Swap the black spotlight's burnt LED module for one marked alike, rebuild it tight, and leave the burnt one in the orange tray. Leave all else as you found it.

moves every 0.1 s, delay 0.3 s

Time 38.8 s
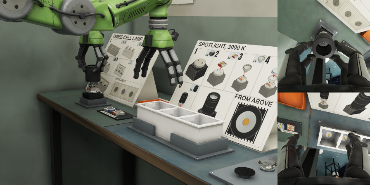C511 R514541544501600505573503432126t518426647i518574647m482574647r482426647e456495491 L453546619500600500591500459049t521532646i518466646m482481645r482518644e396489568

L500497501i504554469m505533483r505469484
L500497500i504554469m505533483r505470485
Li504554469m505533483r505470485
Li504554469m505533483r505470485
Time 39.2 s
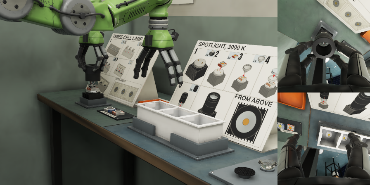C511 R514541544501600505573503432126t518426647i518574647m482574647r482426647e456495491 L453545620500600500591500459049t520532646i518466646m482481645r482518644e396488569

Li504554469m505533483r505470485
Li504554469m505533483r505470485
Li504554469m505533483r505470485
L499498499i505554469m505532483r505470485
L498497498i505554469m505532483r505470485e500503500
L498495497i505554469m505532483r505470485
L499493498i505554469m505532483r505470485
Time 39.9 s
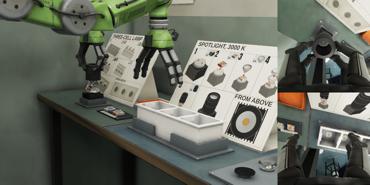C511 R514541544501600505573503432126t518426647i518574647m482574647r482426647e456495491 L454544620500600500591500459050t519532646i518466646m482481645r482518644e396488569

L499489499i505554469m505532484r505470486
L498486499i505554469m505532484r505470486
L496481501500502500500i505554469m505532484r505470486
L490479505500505500500i505554469m505532484r505471486
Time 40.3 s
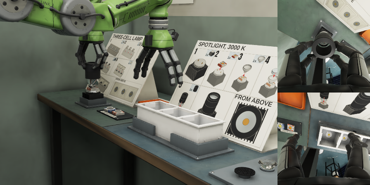C511 R514541544501600505573503432126t518426647i518574647m482574647r482426647e457495491 L453542619500600500591500458050t519532646i518466646m482481645r482518644e396489569

L476486513500510500500i505554469m505532484r505471486
L463500520500513500500i505554469m505532484r505471486
L458515524500516500500i505554469m505532484r506471486
L459525524500516501500i505554469m505532484r506471486
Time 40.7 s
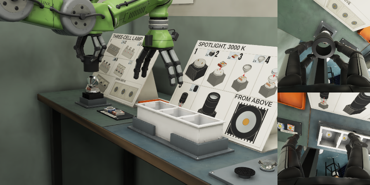C511 R514541544501600505573503432126t518426647i518574647m482574647r482426647e457495491 L449535622500600500588500452050t519532646i518466646m482481645r482518644e395489569

L463534521500517501500i505554469m505532484r506471486
L470540517500517500500i505554469m505532484r506471486
L477546512501516500500i505554468m505532484r506471486
L484546508501515500500i505554468m505532484r506471486
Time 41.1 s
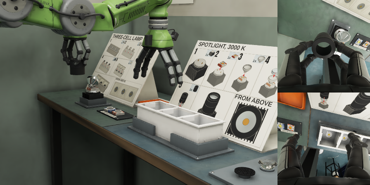C511 R514541544501600505573503432126t518426647i518574647m482574647r482426647e457495491 L433544632500600499575500433050t519532646i518466646m482481645r482518645e389496570

L491541504501512500500i505554468m505532484r506471486
L496532501501509500500i505554469m505532484r506471486
L499522499i505554469m505532484r506471486
L500514499i505554469m505532484r506471486
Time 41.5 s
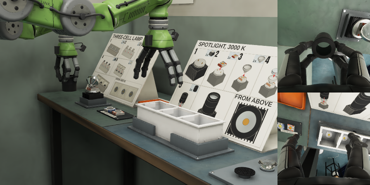C511 R514541544501600505573503432126t518426647i518574647m482574647r482426647e457495491 L425563636500600499559499419050t519532646i518466646m482481645r482518645e387505570

L500506499i505554469m505532484r506471486
L500502499501500500500i504554468m505532484r506471486
Li504554468m505532484r506471486
Li504554469m505532485r506471487
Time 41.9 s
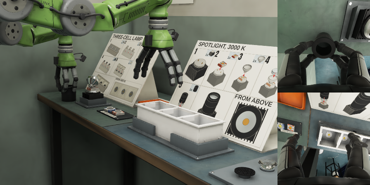C511 R514541544501600505573503432126t518426647i518574647m482574647r482426647e457495491 L425569636500600500556500417050t519532646i518466646m482481645r482518645e386508569

L500499500i504554469m505532485r506471487
Li504554469m505532485r506471487
Li504554468m505532484r506471486
Li504554468m505532484r506471486
Lt499459481i504554468m505532484r506471486
